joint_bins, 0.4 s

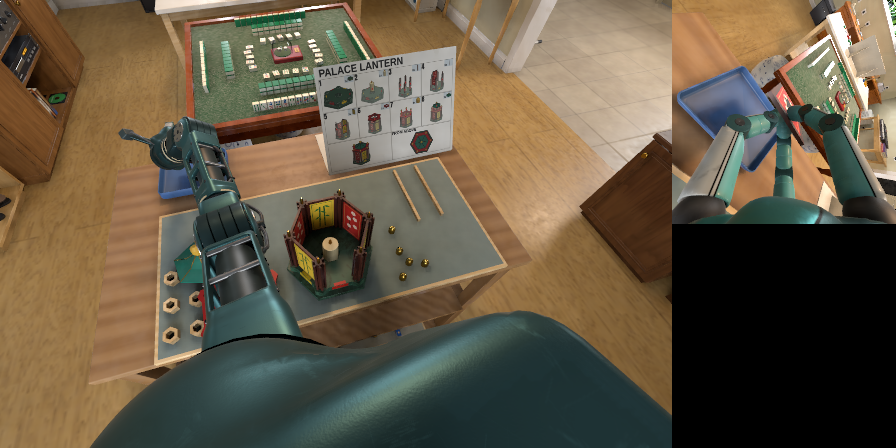R joints 11 56 39 42 -60 39, 831 -81 168, 84 -18 -51, -1 -95 32, 1, tips 0 -7 151, 11 6 153, -6 3 151. Torso joints 647. Base. Head -37 57. Camera 86 -42 728, 43 -33 -84, -60 -80 0

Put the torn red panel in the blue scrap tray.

128 128 129 128 127 129 12 128 128 128 128 128 128 128 128 128 96 128 128 128 128 128
